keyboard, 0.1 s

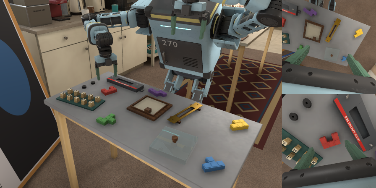R -189 532 1162, -1 100 1, 87 0 49, 90. L 186 231 916, -1 100 1, 84 1 -54, 110. Base. Camera 629, 0 49 87, 100 0 0

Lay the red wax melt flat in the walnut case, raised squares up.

R> d2 f7 s3 q2
